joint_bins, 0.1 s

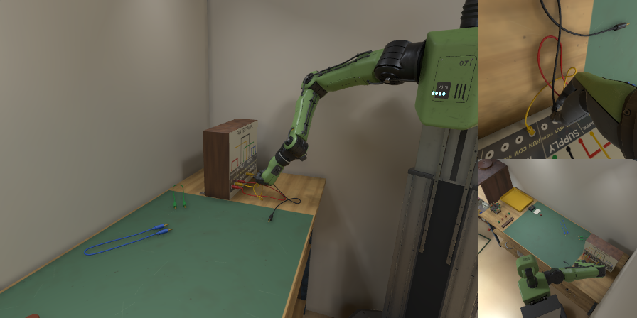R joints -54 75 111 -57 -3, 240 -577 68, -2 -93 -36, 59 28 -75, 0, tips 14 36 125, 17 57 126, 7 44 66, -10 42 58. Torso joints 770. Base. Camera 1001 255 478, -59 -75 -28, -79 62 1

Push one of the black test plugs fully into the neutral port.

129 127 123 135 124 0 128 128 128 128 128 128 128 128 128 128 128 128 128 128 128 128
